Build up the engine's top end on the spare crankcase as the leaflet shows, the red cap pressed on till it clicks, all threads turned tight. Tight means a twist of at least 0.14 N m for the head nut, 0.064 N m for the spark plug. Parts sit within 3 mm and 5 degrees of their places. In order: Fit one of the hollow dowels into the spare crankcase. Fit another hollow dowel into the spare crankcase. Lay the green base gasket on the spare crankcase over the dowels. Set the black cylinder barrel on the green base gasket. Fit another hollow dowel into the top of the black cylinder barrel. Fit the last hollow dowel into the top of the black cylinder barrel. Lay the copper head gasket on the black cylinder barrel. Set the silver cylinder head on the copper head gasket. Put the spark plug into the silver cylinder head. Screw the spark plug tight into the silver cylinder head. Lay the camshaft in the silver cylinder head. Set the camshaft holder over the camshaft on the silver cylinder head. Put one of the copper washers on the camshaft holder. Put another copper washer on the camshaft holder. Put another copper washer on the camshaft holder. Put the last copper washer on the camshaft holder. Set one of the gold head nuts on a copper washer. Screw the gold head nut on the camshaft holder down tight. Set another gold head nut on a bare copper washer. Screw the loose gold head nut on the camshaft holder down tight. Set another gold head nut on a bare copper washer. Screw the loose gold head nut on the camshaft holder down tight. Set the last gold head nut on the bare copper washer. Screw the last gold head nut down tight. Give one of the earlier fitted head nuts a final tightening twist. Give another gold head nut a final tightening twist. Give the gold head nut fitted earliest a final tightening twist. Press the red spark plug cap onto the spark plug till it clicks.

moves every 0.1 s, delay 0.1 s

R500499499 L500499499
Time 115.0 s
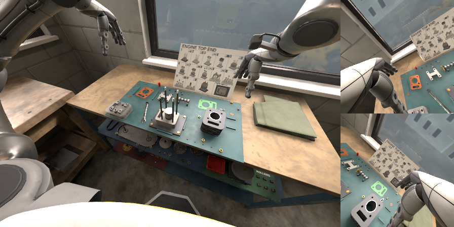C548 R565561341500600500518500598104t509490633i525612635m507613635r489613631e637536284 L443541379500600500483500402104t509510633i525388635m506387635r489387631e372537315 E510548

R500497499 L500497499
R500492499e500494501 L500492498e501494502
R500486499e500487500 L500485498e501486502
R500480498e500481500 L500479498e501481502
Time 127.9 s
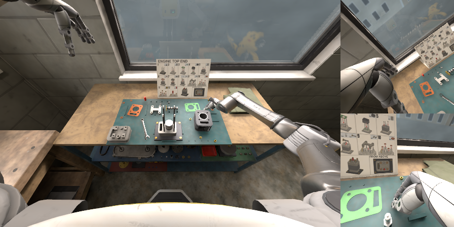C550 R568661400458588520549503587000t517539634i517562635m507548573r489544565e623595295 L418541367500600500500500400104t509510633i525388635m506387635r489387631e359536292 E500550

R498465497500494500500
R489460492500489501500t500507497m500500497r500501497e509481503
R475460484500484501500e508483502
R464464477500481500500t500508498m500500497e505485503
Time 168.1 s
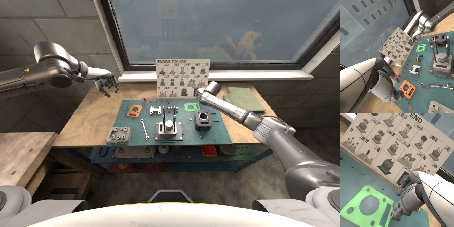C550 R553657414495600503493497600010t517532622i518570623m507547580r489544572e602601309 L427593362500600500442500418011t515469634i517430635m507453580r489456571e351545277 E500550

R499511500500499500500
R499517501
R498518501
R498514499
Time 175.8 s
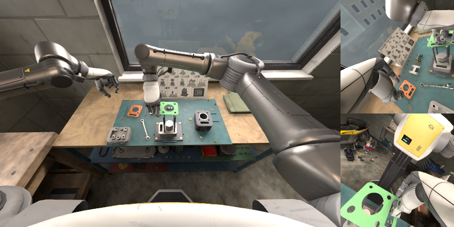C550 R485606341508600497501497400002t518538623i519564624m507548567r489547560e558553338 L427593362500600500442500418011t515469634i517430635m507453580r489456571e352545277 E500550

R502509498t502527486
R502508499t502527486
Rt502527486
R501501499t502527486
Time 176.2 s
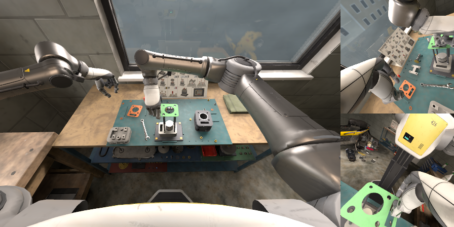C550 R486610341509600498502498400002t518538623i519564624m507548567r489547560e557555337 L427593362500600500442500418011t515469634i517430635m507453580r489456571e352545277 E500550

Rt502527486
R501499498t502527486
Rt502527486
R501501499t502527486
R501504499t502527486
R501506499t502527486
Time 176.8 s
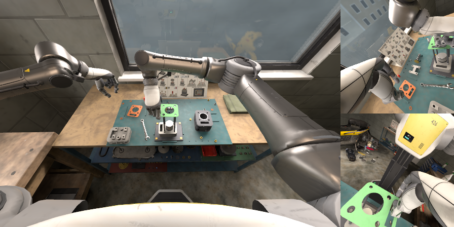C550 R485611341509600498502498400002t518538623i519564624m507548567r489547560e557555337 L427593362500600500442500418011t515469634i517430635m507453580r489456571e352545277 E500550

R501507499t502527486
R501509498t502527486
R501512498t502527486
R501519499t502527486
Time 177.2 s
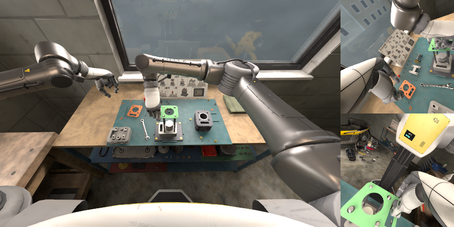C550 R485614340509600498502498400002t517538623i519564624m507548567r489547560e557558337 L427593362500600500442500418011t515469634i517430635m507453580r489456571e352545277 E500550

R501525499t502527486
R501527499t502527486e495514498
R502528499t502527486e495513498
R501528498t502527486
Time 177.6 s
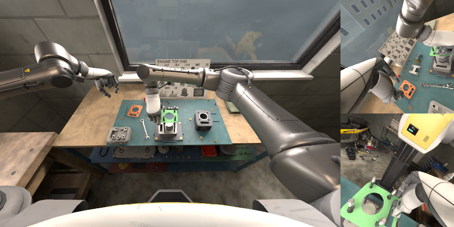C550 R485625341509600498502497400002t517538623i519564624m507548567r489547560e556564336 L427593362500600500442500418011t515469634i517430635m507453580r489456571e352545277 E500550

R501528498t502527486
R501527499t502527486
R501528499t502527486
R501527498t502527486
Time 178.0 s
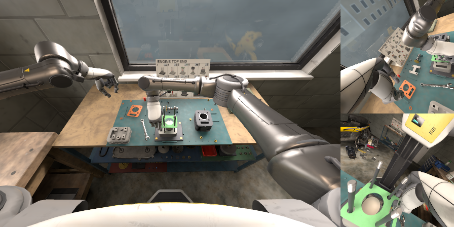C550 R485638341509600497502497400002t517538623i519564624m507548567r489547560e554572335 L427593362500600500442500418011t515469634i517430635m507453580r489456571e352545277 E500550

R501525498t502527486
R501519499t501528486
R501513499t501527486
R502509499t501527486
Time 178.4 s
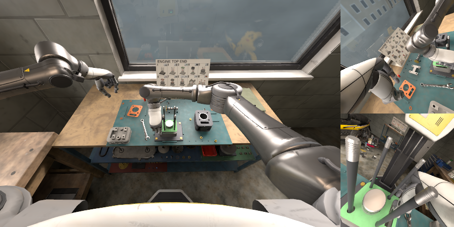C550 R485648340509600498502497400002t517538623i519564624m507548567r489547560e553577333 L427593362500600500442500418011t515469634i517430635m507453580r489456571e352545277 E500550

R502507499t501527486e496502499
R501506499t501527486e496501499
R500506499t501527486e495501499
R501504498t501527486e497503499
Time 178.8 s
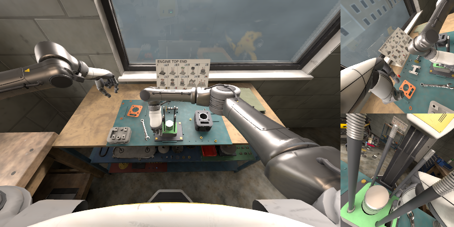C550 R485651341509600498502498400002t517538623i519564624m507548567r489547560e552578333 L427593362500600500442500418011t515469634i517430635m507453580r489456571e352545277 E500550

Rt501527486
Rt501527486
Rt501528486
R501499499t500521490i504480488
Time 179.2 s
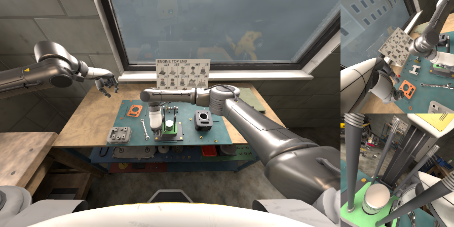C550 R485652340509600498502498400002t517538623i519564624m507548567r489547560e552578333 L427593362500600500442500418011t515469634i517430635m507453580r489456571e352545277 E500550

Rt500508498i501493497
Rt500499500i499500500
Ri499501500
Rt500498500
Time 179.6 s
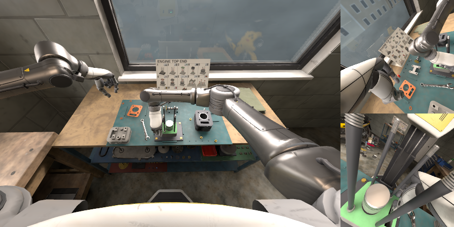C550 R485652341509600498502498400003t517537623i519564624m507548567r489547560e552578333 L427593362500600500442500418011t515469634i517430635m507453580r489456571e352545277 E500550

Ri500502500
Rt499495500i499505500m500499506r500498505
hold
Rm499501508r500499506
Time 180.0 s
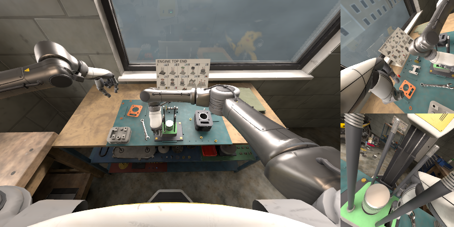C550 R485652341509600498502498400009t517533623i518569624m507547573r489545565e552578333 L427593362500600500442500418011t515469634i517430635m507453580r489456571e352545277 E500550

Rm499500507r500499506
R501498499r500499505
R499492499m500499504r500499504
R495484499
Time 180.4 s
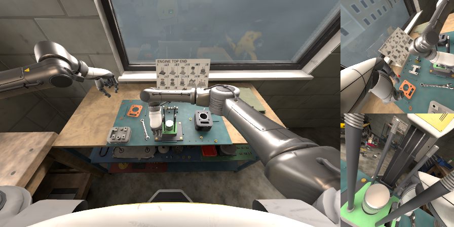C550 R485651341509600498502498400010t517532623i518570624m506547579r489544570e552578333 L427593362500600500442500418011t515469634i517430635m507453580r489456571e352545277 E500550

R485477498
R474473498
R467472498
R467474499
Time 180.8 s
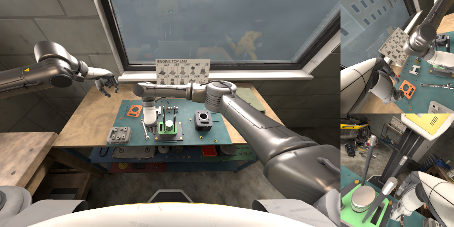C550 R475640340509600498502498400010t517532623i518570624m507547579r489544571e543573333 L427593362500600500442500418011t515469634i517430635m507453580r489456571e352545277 E500550

R474480499e471487497
R484487498t500500499e479489498
R493493499e489495498
R499497499
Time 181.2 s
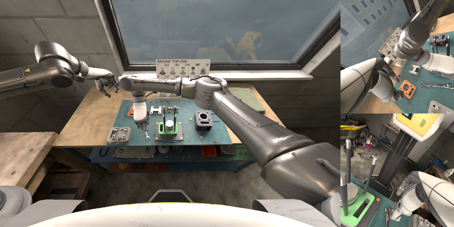C550 R467634340509600498502498400010t517532622i518570624m507547579r489544571e536568333 L427593362500600500443500418011t515469634i517430635m507453580r489456571e352545277 E500550

hold
hold
hold
Rt499497504i500505504m500500505r500500501
Rt497486511i498518511m499504523r500498514
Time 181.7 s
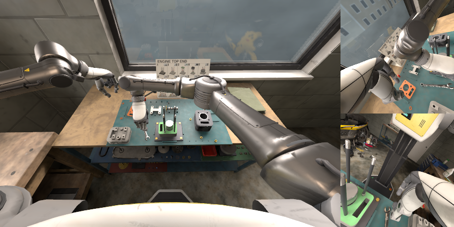C550 R467634340509600498502498400010t517532622i518570624m507547580r489544571e535568333 L427593362500600500442500418011t515469634i517430635m507453580r489456571e352545277 E500550

Rt494470512i504532511m498528546r499511542
Rt494465507i506534506m499555549r498541558
Rt495471501i504521501m499555532r499569544
Ri505509499m502541510r501552520
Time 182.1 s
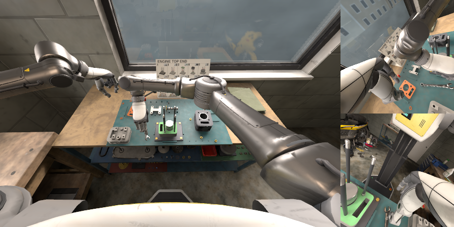C550 R467634340509600498502498400078t510500635i521607636m505583632r488564624e535568333 L427593362500600500442500418011t515469634i517430635m507453580r489456571e352545277 E500550

Ri503503499m502519500r501528501
Rr501512498
R502498499t501504501i501498500m500497500r500502499
R505492499501500500500t501507500i500494500m500492500r500496499
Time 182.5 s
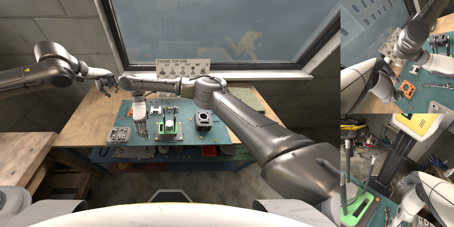C550 R467634340509600498502498400104t509490633i525612635m507612635r489609632e536568333 L427593362500600500442500418011t515469634i517430635m507453580r489456571e352545277 E500550

R509485500t502510500i500491500m500488500r500489500
R516474501502500500500t502510500i500490500m500489500r500489500
R523464502503501500500t502510500i500490500m500489500r500494500
R528456502504501500500t501506500i500494500m500495500r500495500e529472509
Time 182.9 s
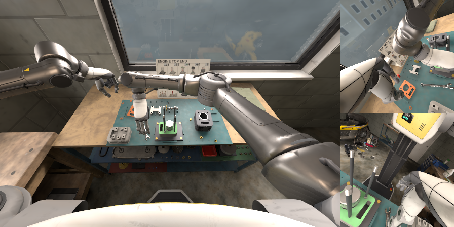C550 R472626341509600501502501400081t511502634i525601635m507599635r489598631e544563335 L427593362500600500442500418011t515469634i517430635m507453580r489456571e352545277 E500550

R532452503504500500500t501505500i500494500m500496500r500496500
R536454503503500500500t500504500r500497500
R541458505503501499500t500510500i500494500m500496500
R548467506504501499500t500501500i500499500m500499500e543475500
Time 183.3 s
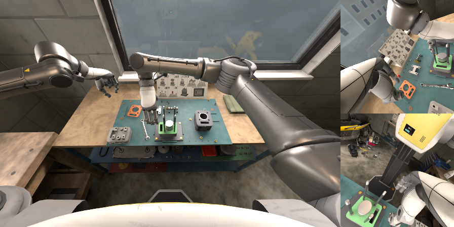C550 R485607343508599507501507400068t512509634i525593635m507593635r489594631e560551338 L427593362500600500442500418011t515469634i517430635m507453580r489456571e352545277 E500550

R553475507504500499500e545467496
R556484506504500499500m500502500e548472492
R558492507504501499500m500501500e547486490
R558503507503501499500e548499487
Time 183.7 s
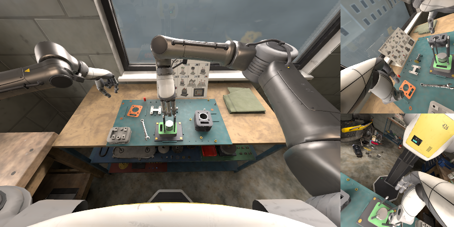C550 R507598347509599514501514401067t512509634i525593635m507593635r489594631e582541334 L427593362500600500442500418011t515469634i517430635m507453580r489456571e352545277 E500550

R557512507503500499500e546505485
R553522507504500499500e542510484
R548532506505501499500e536515485
R541540504505501499500
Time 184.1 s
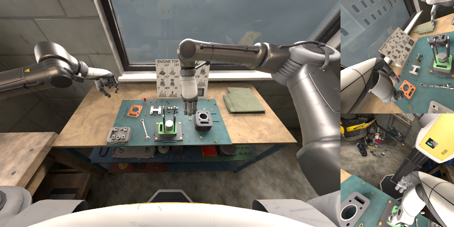C550 R530605350509598520500520402067t512509634i525593635m507593635r489594631e600544328 L427592362500600500442500418011t515469634i517430635m507453580r489456571e351544277 E500550

R534545503504500499500
R530551502504500499500
R527550502505500500500
R524547501504500500500
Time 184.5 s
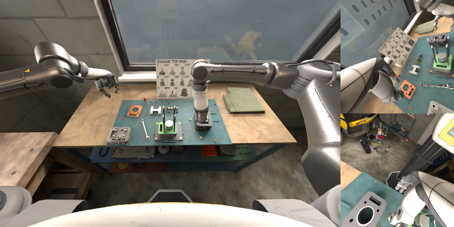C550 R544625353511596526500526403068t512509634i525593635m507593635r489594631e609555322 L427593362500600500442500418011t515469634i517430635m507453580r489456571e351545277 E500550

R521542501504500499500e509520492
R516531501e505513495
R510520500502500500500
R505509499
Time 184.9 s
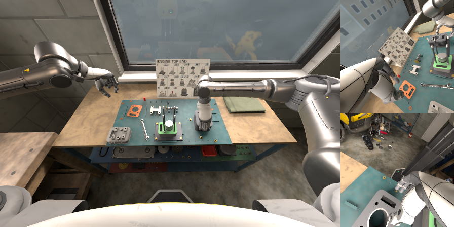C550 R552641354511595530500530405068t512509634i525593635m507593635r489594631e612561319 L426593362500600500442500418011t515469634i517430635m507453580r489456571e351545277 E500550

hold
R500499499
hold
hold
hold
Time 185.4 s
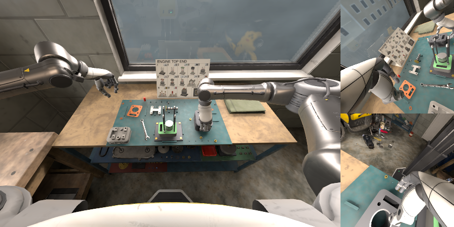C550 R552643354511595530500531405068t512509634i525593635m507593635r489594631e613562319 L427593362500600500442500418011t515469634i517430635m507453580r489456571e351545277 E500550

hold
R500499499
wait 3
R503505500
R505511502501500500500
R507518504
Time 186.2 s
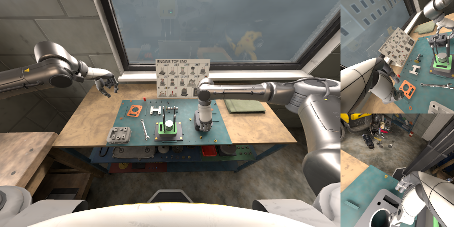C550 R553644354511595530500531405068t512509634i525593635m507593635r489594631e613563319 L427593362500600500442500418011t515469634i517430635m507453580r489456571e351545277 E500550

R508521505
R507518504
R504513503
R502506501
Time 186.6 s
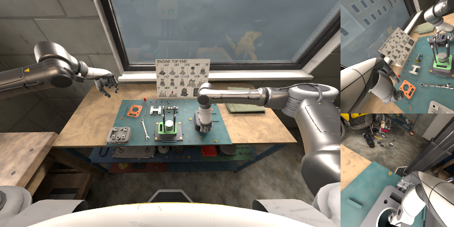C550 R555652356511595531500531405068t512509634i525593635m507593635r489594631e612568319 L427593362500600500442500418011t515469634i517430635m507453580r489456571e351545277 E500550

hold
hold
hold
R500500499t500503500i500498500m500498500r500498500
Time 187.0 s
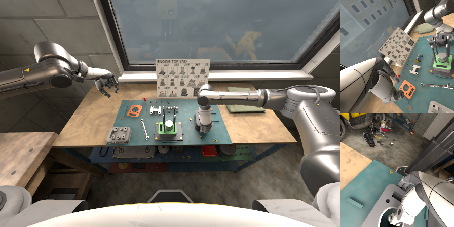C550 R555653357511594531500531405068t512509634i525593635m507593635r489594631e612568319 L427593362500600500442500418011t515469634i517430635m507453580r489456571e351545277 E500550

Rt501506500i500494500m500495500r500495500
Rr500495500
Rt501505500i500495500m500495500r500495500
Rt501504500i500499500m500495500r500495500
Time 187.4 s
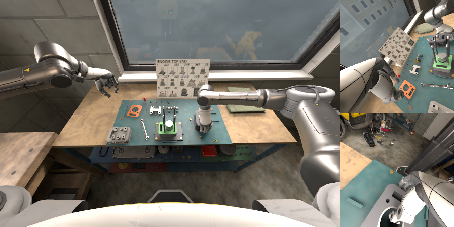C550 R555653357511594531500531405057t513515634i525588635m506589635r489589631e612568319 L427593362500600500442500418011t515469634i517430635m507453580r489456571e351545277 E500550

R501499499t501504500m500499500r500495500
Rt501504500m500501500r500495500
Rm500501500r499500500
Rt500503500r500501500
Rt500503500
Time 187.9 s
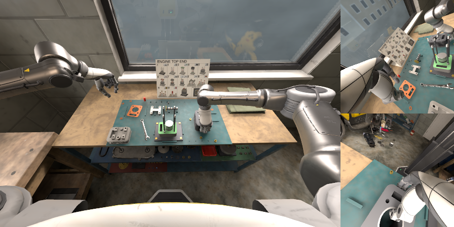C550 R555653357511594531500531405052t514520634i525588635m507589635r489587631e612568319 L427593362500600500442500418011t515469634i517430635m507453580r489456571e351545277 E500550

hold
Rt500504500i500496500m500498500r500499500
Rt501520496i499487499m500493499r500497500
Rt503534490i499479497m500488498r500495499
Rt504538487i498477496m500487497r500493499
Rt504539486i498476495m500486497
Rt504539486i498476495
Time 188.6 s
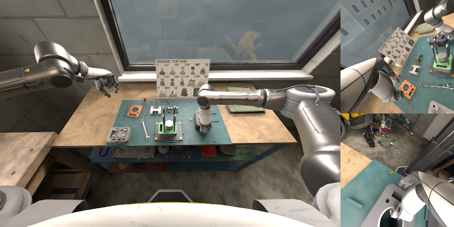C550 R555653357511595530500531405047t514523634i525586635m507587635r489586631e612568319 L427593362500600500442500418011t515469634i517430635m507453580r489456571e351545277 E500550

Rt504539486
Rt504539486
R501498499t504539486
R501494499t504539486
R500487499t504539486
R498476499501502500500t503538486
R493466498502506500500t503539486
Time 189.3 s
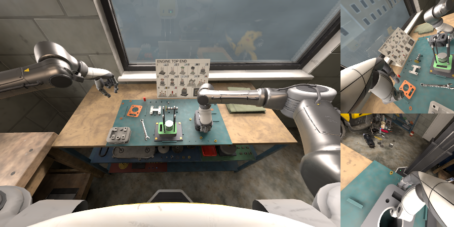C550 R555650356512595529499530405047t514523634i525586635m507587635r489586631e612566318 L426593362500600500442500418011t515469634i517430635m507453580r489456571e351545276 E500550

R485456496502511500500t503539486
R478453495502516500500t503539486m499486497
R475454497502519501500t503539486e492480508
R474457497501520501500t503539486e491482508
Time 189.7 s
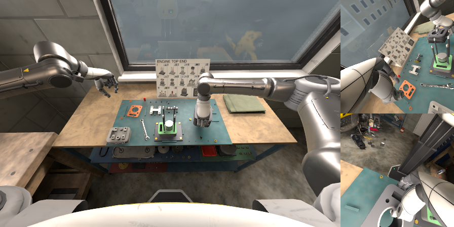C550 R547633355518595527479530407047t514523634i525586635m506587635r489586631e611558321 L426593362500600500442500418011t515469634i517430635m507453580r489456571e351545276 E500550

R474457497501520500500t503539486e490482508
R474457496502520500500t503539486e489481508
R475456496502520500500t503539486e491477507
R475457496502520500500t503539486e489479508
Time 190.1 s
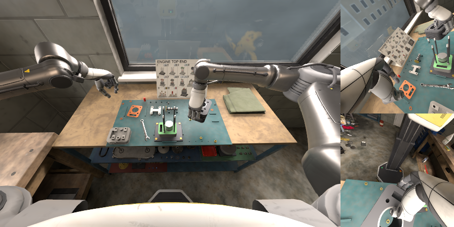C550 R536617354525595520453530417047t514523634i525586635m506587635r489586631e607550323 L427593362500600500442500418011t515469634i517430635m507453580r489456571e351545276 E500550

R474457496502521500500t503539486e488480507
R472458496502521500500t503539486e488479506
R470462496501521500500t503539486e485479507
R467464496501521500500t503539486i499475495e482480508
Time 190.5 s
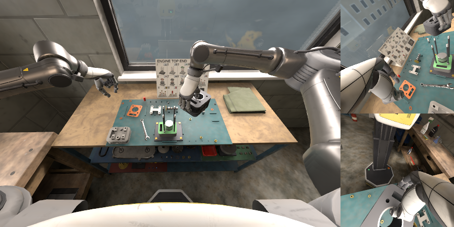C550 R525600353530595512429530436047t514523634i525586635m506587636r489586631e602541326 L427592362500600500442500418011t515469634i517430635m507453580r489456571e351544276 E500550

R463470495502522499500t503539486e479484509
R460476494502523499500t503539486e477485509
R458483494501522499500t503539486e473488510
R456490494501521499500t503539486e471491510
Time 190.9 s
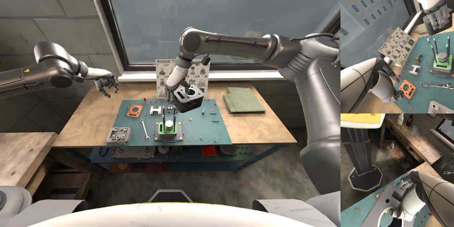C550 R508592351533594501413531462047t514523634i525586635m506587636r489586631e593536330 L427593362500600500442500418011t515469634i517430635m507453580r489456571e351545276 E500550

R455495494502520499500t503539486e470495510
R457498494502520500500t503539486e470496509
R462500495501517500500t503539486e473496507
R470502495501514499500t503539486e475498506
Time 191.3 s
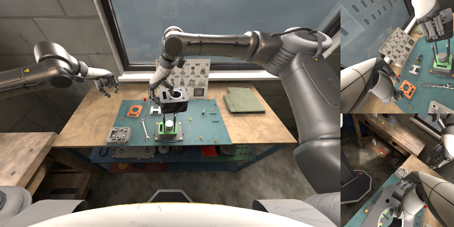C550 R490592349532594492406531488047t514523634i525586635m506587636r489586631e582534333 L427593362500600500443500418011t515469634i517430635m507453580r489456571e352545276 E500550

R483504497502508499500t503539486e484502504
R494507498502503499500t502539486e493504502
R500504498501501499500t502539486e496502501
R501499498t502539486e495499501
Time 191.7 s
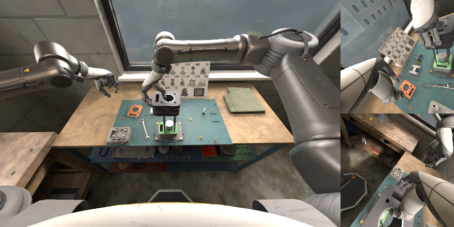C550 R485596348531595490405531496047t514523634i525586635m506587636r489586631e578536334 L427593362500600500442500418011t515469634i517430635m507453580r489456571e352545276 E500550

Rt502539486e495499501
Rt502539486
Rt502539486
R502497498502499497500t502539486
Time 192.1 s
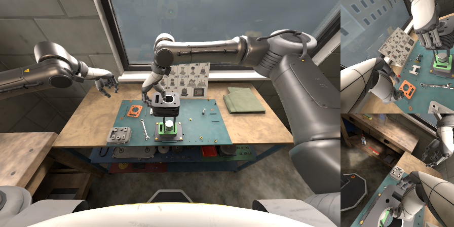C550 R485596348531595490405530496047t514523634i525586635m506587636r489586631e578536334 L427593362500600500442500418011t515469634i517430635m507453580r489456571e352545276 E500550

R503499498502498496500t502539486
R503501497502498496500t502539486
R503501497502499497500t502539486
R502499498t502539486
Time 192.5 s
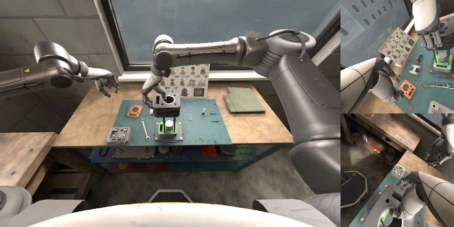C550 R486598348534594493406533495047t514523634i525586635m506587636r489586631e578536335 L427593362500600500442500418011t515469634i517430635m507453580r489456571e351545276 E500550

Rt502539486
R501495498t502539486
Rt502539486
R501496498t502539486
R501497498t502539486
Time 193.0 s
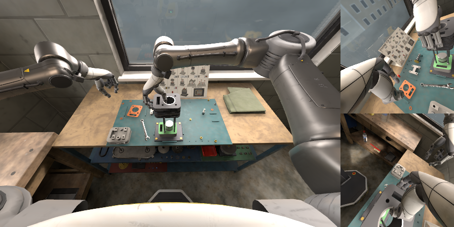C550 R486599348534594493406533495047t514523634i525586635m506587636r489586631e578536335 L427593362500600500442500418011t515469634i517430635m507453580r489456571e351545276 E500550

R501499497501500499500t502539486
R500500497t502539486
R500501498t502539486
R501500499t502539486
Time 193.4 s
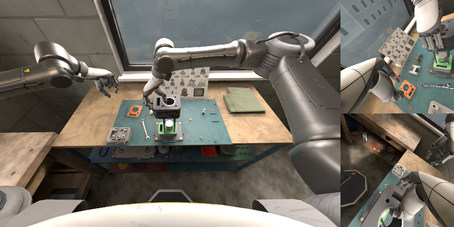C550 R486601347533594494406533495047t514523634i525586635m506587636r489586631e578538335 L427593362500600500442500418011t515469634i517430635m507453580r489456571e351545276 E500550

R501500499t502539486m500486497
Rt502539486
Rt502539486
Rt502539486
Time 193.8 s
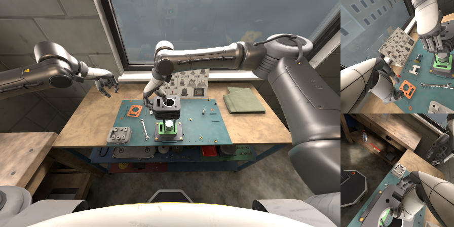C550 R486602348533594494406533495047t514523634i526586635m507587636r489586631e578539335 L427593362500600500442500418011t515469634i517430635m507453580r489456571e351545276 E500550

Rt502539486
Rt502539486
Rt502539486
R501495498t502539486
R501495497t502539486
Rt502539486
Rt502539486
Rt502539486
Rt502539486
R501498498t502539486
